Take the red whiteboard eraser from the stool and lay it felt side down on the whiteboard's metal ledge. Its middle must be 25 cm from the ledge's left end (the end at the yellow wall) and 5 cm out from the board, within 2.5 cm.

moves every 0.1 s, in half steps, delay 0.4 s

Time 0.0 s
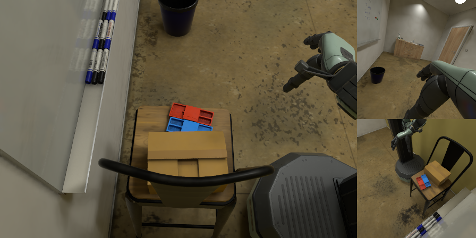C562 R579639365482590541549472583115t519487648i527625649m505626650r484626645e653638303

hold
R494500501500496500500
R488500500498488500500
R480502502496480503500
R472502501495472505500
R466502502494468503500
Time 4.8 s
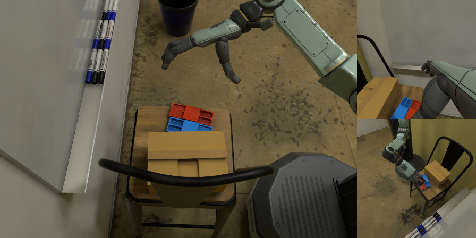C562 R517655366482580443402490516115t520457627i527654628m505654628r484652627e614630335

R500532500e500534500
R500544500e500544500
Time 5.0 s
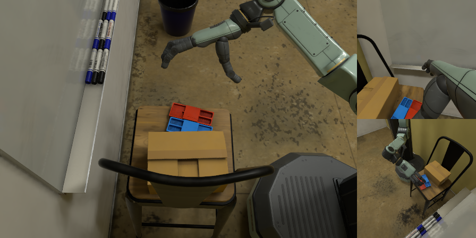C562 R517655366482580443402490516115t519457626i527655626m505656627r484655624e614630335

R500550500e500544500
R500552500e502542500
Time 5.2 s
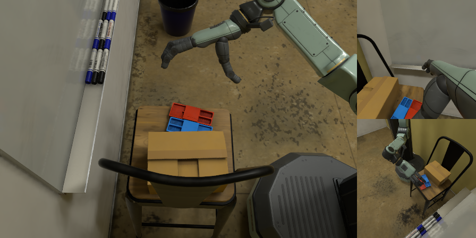C562 R517656366482580443402490516115t519457626i527655626m505656627r484656622e614630335

R500546500e500540500
R500538500e500540500
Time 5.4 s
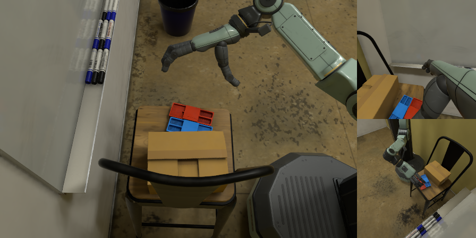C562 R517660366482580443402490516115t519457626i527655626m505656627r484656622e614634335

R500538500e500540500
R500538500e500540500
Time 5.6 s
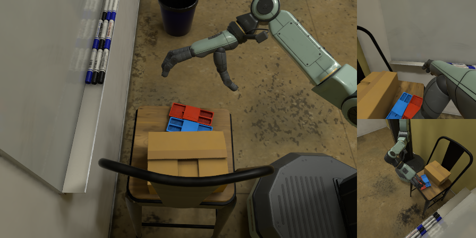C562 R517666366482580443402490516115t519457626i527655626m505656627r484656622e614639335

R500540498e500540500
R500538498e500540500
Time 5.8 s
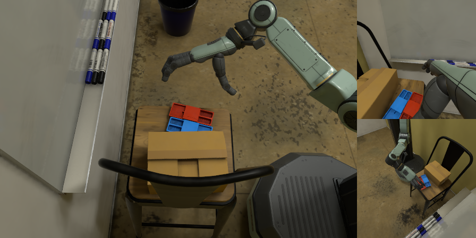C562 R517671366482580443402490516115t519457626i527655626m505656627r484656622e614643335

R500530500e500540500
R500514500e498528502
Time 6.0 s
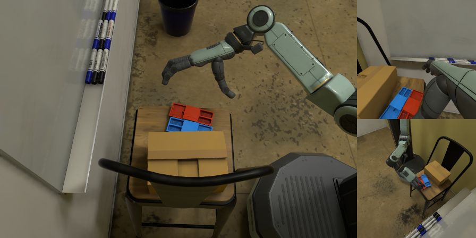C562 R517675366482580443402490516115t519457626i527655626m505656627r484656622e614648335

hold
hold
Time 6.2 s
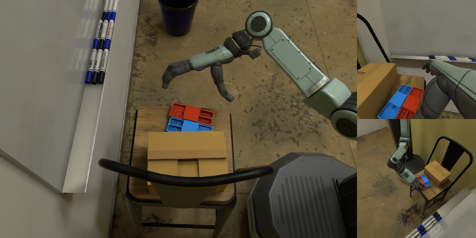C562 R517680366482580443402490516115t519457626i527655626m505656627r484656622e614652335

R500502500
hold
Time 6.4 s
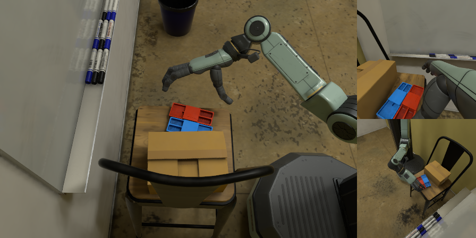C562 R517682366482580443402490516115t519457626i527655626m505656627r484656622e614656335

Rt500501501i500499501m500499501r500499501
R497510494t500505504i500496505m500496505r500496504
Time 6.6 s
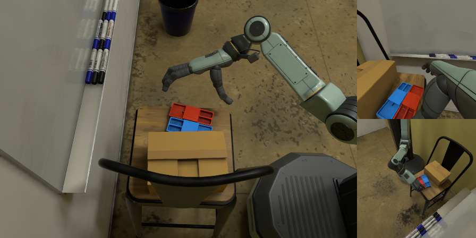C562 R517682366482580443402490516115t519457626i527655626m505656627r484656622e614658335

R493522485t500507508i500493508m500492508r500493507
R492534481t500510509i500490509m500490509r500490509
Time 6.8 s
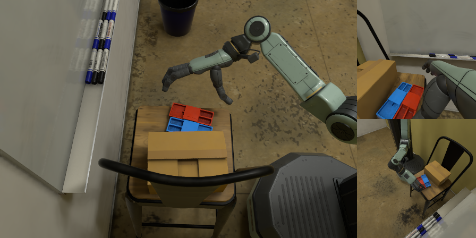C562 R517683366482580443402490516115t519457626i527655626m505656627r484656622e614658335

R492540481t500505505i500494505m500494505r500493506
R493540483t500504503i500494505m500494505r500495504
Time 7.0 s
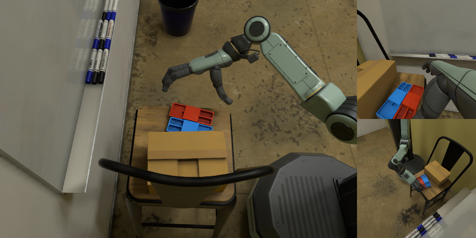C562 R517683366482580443402490516115t519457627i527655626m505655627r484656623e614658335

R494536487i500496503r500497503
R497530492
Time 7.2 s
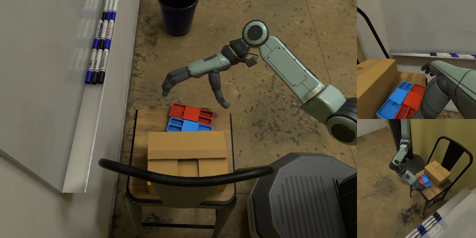C562 R516686364482580443402490516115t519463632i527650632m505650633r484651628e614658334

R500522498t500501501
R502512500t500502500
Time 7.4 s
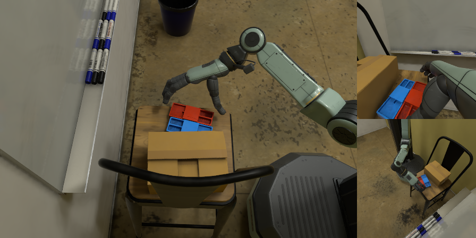C562 R515691362483580443402490516115t519466635i527645635m505646636r484646632e615659333

R500506500t500500499i500498501m500499500
Rt500498499i500501500m500500499
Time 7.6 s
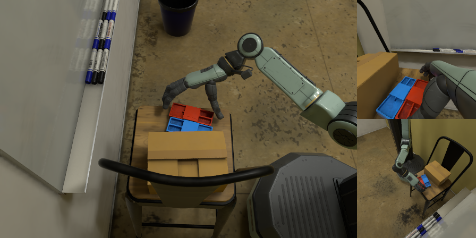C562 R514694361483580443402490516115t520468637i527642638m505643639r484644634e615659332

Rt500499500i500501500m500500499
Rt500501500i500501500m500500501r500499501
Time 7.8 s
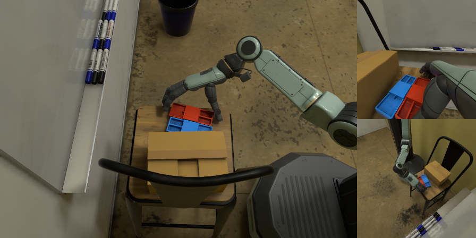C562 R514696361482580443402490516115t519469637i527642638m505642639r484643634e615659332

Rt500506504i500496503m500496504r500496503
Rt500509506i500492506m500493506r500492505
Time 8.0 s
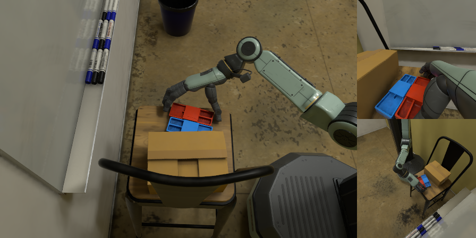C562 R514697361482580443402490516115t520471638i527641638m505642639r484643634e615659331

Rt500511507i500489507m500490507r500490507
Rt500507504i500493504m500494503r500495503
Rt500501500i500496502m500499500r500496503
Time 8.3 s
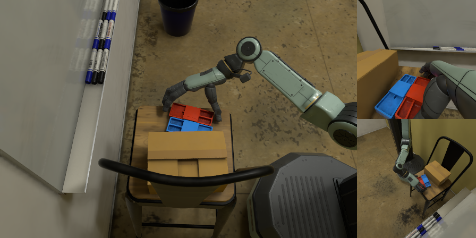C562 R514697361482580443402490516115t520471638i527642638m505642639r484643635e615659331

Rt500494495m500498499r500495503
Rt500497497i500497501m500496501
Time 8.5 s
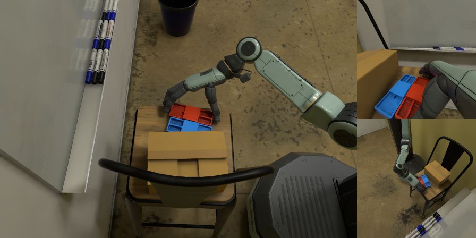C562 R514697361482580443402490516115t520476642i527637643m505637644r484637639e615659331

Rt500503499i500494502m500494502r500498501
Rt500507502i500494502m500495502
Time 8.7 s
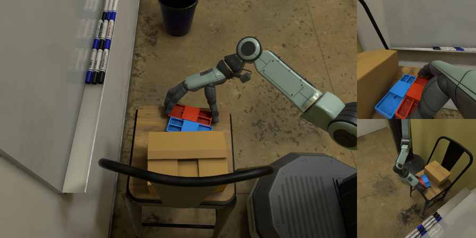C562 R514697361482580443402490516115t520479644i527632645m505635645r484633641e615659331

Rr500497501
Ri500497502m500495502r500495502
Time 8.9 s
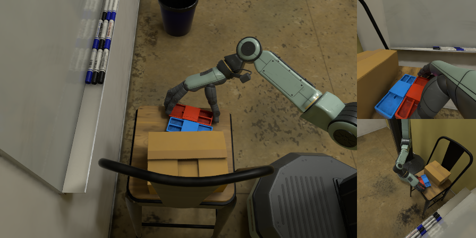C562 R514697361482580443402490516115t520476641i527631646m505634645r484631643e615659331

Rt499504501m500493502r500498501
Ri500497501m500493502r500498501
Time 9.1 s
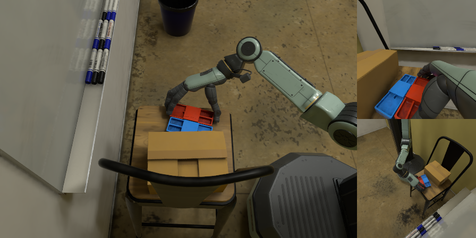C562 R514697361482580443402490516115t520477641i527629646m505632646r484629644e615659331

R502494500t498505502i500497501m500492502r500497501
R502486500
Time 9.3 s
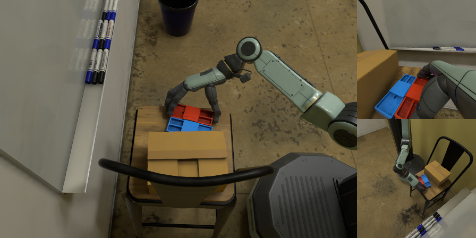C562 R514697361482580443402490516115t521480642i527626648m505632646r484629644e615659331

R500472502t498504502m501494502
R500458502t497502500
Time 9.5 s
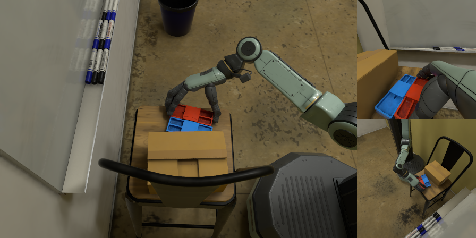C562 R514697361482580443402490516115t521480642i527625649m505632647r484629644e615659331

R498448500t497501500i500501500m501495502
R494442499t498500499i500502499m501495501r501498501
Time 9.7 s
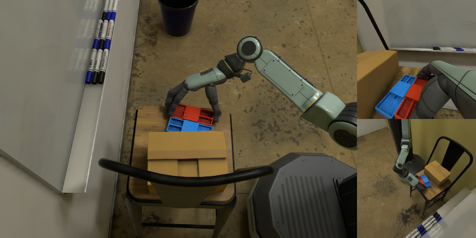C562 R514696361482580443402490516115t521480642i527623649m505632647r484629644e615659331

R492444499m501496501
R489456498t499501500i500502499
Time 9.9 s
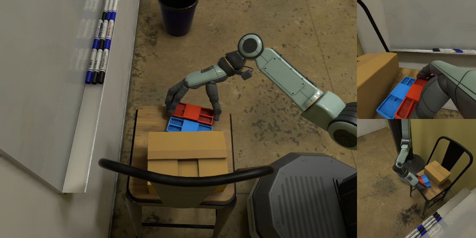C562 R514692361482581443402490516115t520480643i527622650m505632647r484629644e615659331

R491474498t499501500m500497500r500498501
R498490498i500502500
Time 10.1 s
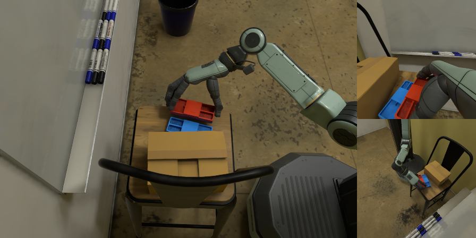C562 R514686361482581444402490517115t519479642i527623649m505631648r484629645e615659332

R500498500t500503501i500500501
Rt500507503i500497501m500496501r500498500
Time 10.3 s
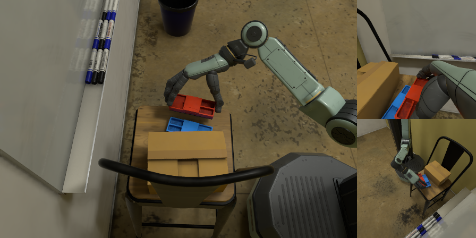C562 R513681361482581444402490517115t519478641i527624649m505631648r484628645e614658333

Rt500509503i500495501
R492492499500506500500t499509504i500495502m500493502r500497500
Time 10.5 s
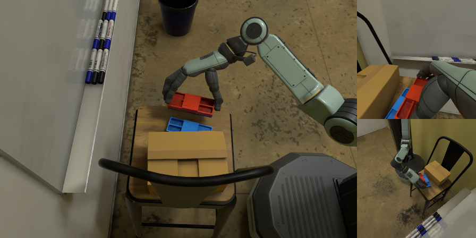C562 R512678361482581444402490516115t519477641i527625648m505631648r484628645e613658333

R482480499500514502500t499506502m501491502r500496501
R469470498500522502500t498505501i500502499m501492501
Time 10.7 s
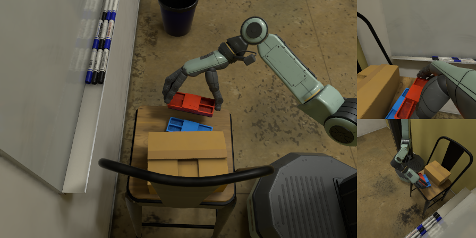C562 R512678361482581443402490516115t519477641i527626649m505631648r484628645e613658334

R457464496500528500500t498503500i500503499m501493501r500497501
R446462496500532500500t497501500i500504499m501494501
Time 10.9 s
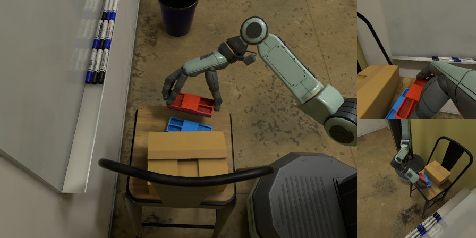C562 R512678361482580443402490516115t520480643i527619651m505632648r484629645e613658334

R439464499500536502500t497501500
R435468500500536502500
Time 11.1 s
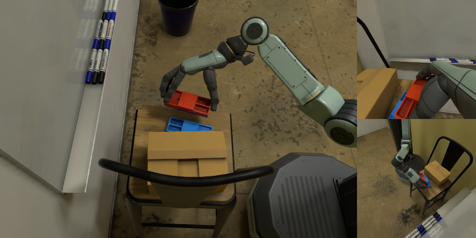C562 R509676361478580445403489524115t521480644i527619651m505632648r484629644e613658333

R433474500500536502500t499503501m501494501
R431480501500538502500t499505501i500499500
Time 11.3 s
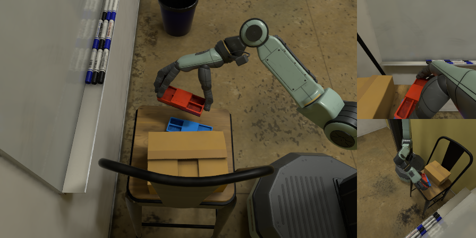C562 R504671360472580448407490534115t520480643i527621650m505632648r484629644e612658331

R429484499500538502500r500497501
R428488497502538500500
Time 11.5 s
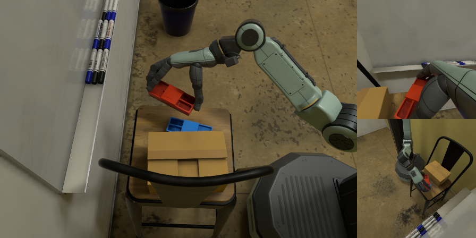C562 R497668361465580452412490547115t519479642i527623650m505632648r484629645e610658330

R428494497502538500500t499503501
R426496497502538502500
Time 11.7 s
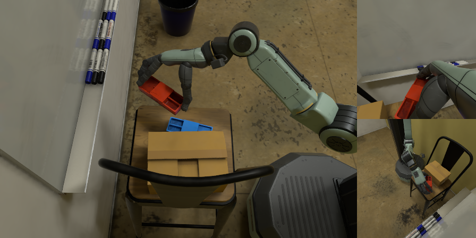C562 R489665361458580457420490558115t519478642i527623650m505631648r484629645e607657328

R426502495502538502500t499502501i500501500
R428506493500536500500
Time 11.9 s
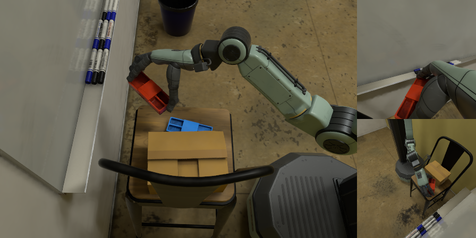C562 R481663361452580463429490569115t519479642i527622650m505632648r484629645e603656327

R427510491500536500500
R427514489502538502500m500495501
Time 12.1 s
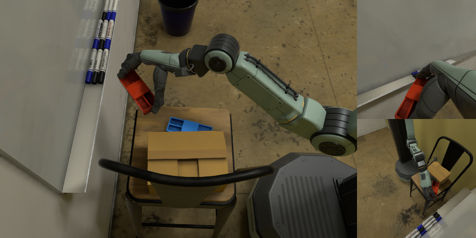C562 R472663361448580470439490579115t519479642i527622650m505632648r484629645e599654325

R428518485502538502500t499504501
R436518483502534500500
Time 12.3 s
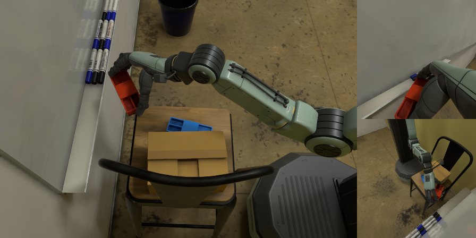C562 R464663361444580478451489586115t519478642i527623650m505631648r484629645e593652323

R444518484502530500500m500494501
R457518486502526500500i500499500r501497501
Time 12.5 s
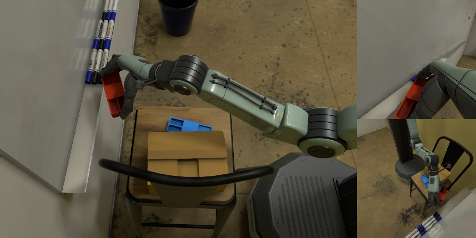C562 R456664360441579485463490592115t520478643i527623650m505631648r484628645e586648321

R467516486500520500500
R480510490500512500500t498504501r501496501
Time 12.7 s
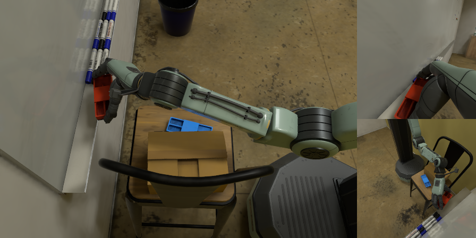C562 R448666359439579494476490597115t520479643i527623650m505631648r484628645e579643318

R491504496m501495501r500496501
Rt498503501i500501500
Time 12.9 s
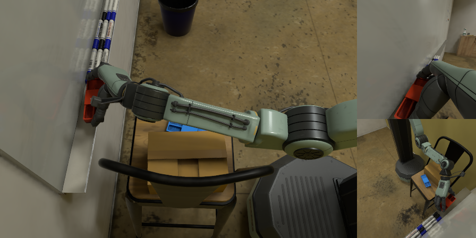C562 R442668358439579500487489599115t520479643i527623650m505631648r484628645e571637316

Rr500497501
Rt499502501i500501500
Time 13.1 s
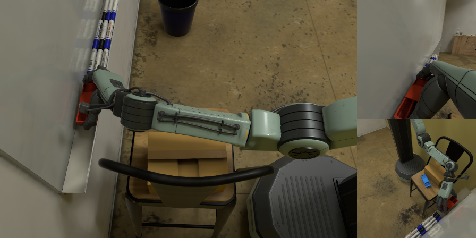C562 R440670357439579504492489599115t520479643i527622650m505631648r484629645e566632314

R498504500500500502500
R492510501501498504500t499503501
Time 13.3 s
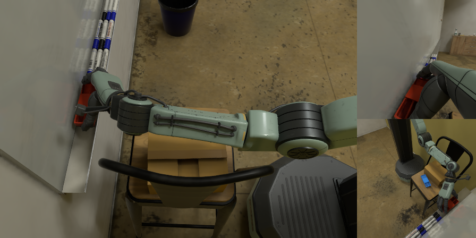C562 R438670356439579505494489599115t519479643i527622650m505631648r484628645e564630314

R490516500501496504500
R490520500t499503500
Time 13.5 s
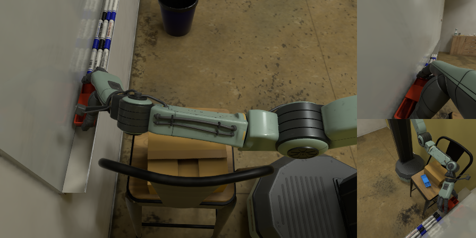C562 R438670356439579505494489599115t519478643i527623650m505631648r484628645e564630314

R492520501
R496520501
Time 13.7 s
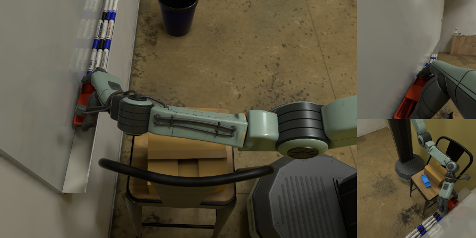C562 R438671356438578505494489599115t519478643i527623650m505631648r484628645e564630314

R500518500t498505501i500499500m500494501
R500514500t498506502i500498500
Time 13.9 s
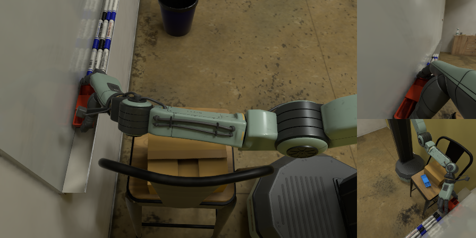C562 R437673356437578504493488599115t520478643i527623650m505631648r484628645e564629314

R500508500
Rm501495501
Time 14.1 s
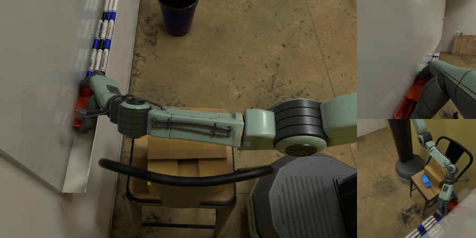C562 R436675356437578504493488599115t520478642i527623650m505631648r484628645e563628314

Rt498503501i500501500
Rt498502500i500502500
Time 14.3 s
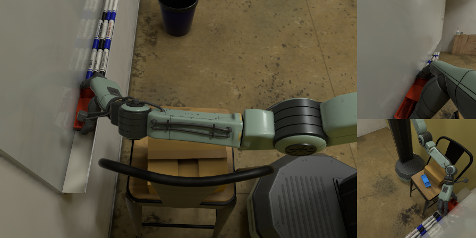C562 R436677356437578504493488599115t520478642i527623650m505631648r484628645e562628314

Rt499501500
Rm500498501r500499500
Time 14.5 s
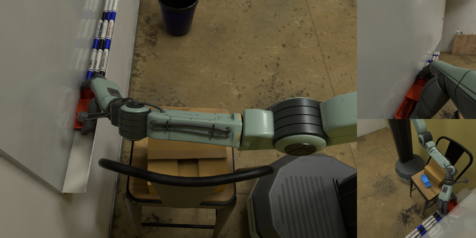C562 R436678356437578504493488599115t520479643i527621650m505631648r484629645e562627314

Rt500501501i500498500m500501500r500501500
Rt500501500i500499500
